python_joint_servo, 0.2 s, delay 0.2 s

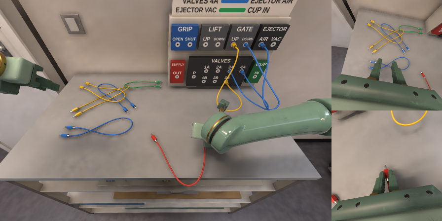R joints 95 37 -104 129 76 -109 143, 479 -146 860, 56 -10 -82, -18 -98 0, 12. L joints 139 77 -111 127 106 -86 71, 502 331 1054, 58 -6 -82, -10 -100 0, 28. Torso joints 250. Base. Head 0 46. Camera 185 0 1285, 69 0 -72, 0 -100 0
right.servo_j([1.662, 0.650, -1.819, 2.259, 1.322, -1.898, 2.495])
right.gripper.move(0.012)
left.servo_j([2.428, 1.346, -1.940, 2.215, 1.846, -1.496, 1.239])
left.gripper.move(0.028)
torso.move(0.250)
base.move(0.000, 0.000, 0.000)
head.move(0.000, 0.803)

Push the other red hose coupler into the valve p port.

right.servo_j([1.660, 0.631, -1.778, 2.139, 1.313, -1.821, 2.368])
right.gripper.move(0.000)
left.servo_j([2.428, 1.345, -1.940, 2.215, 1.846, -1.497, 1.240])
head.move(0.000, 0.801)
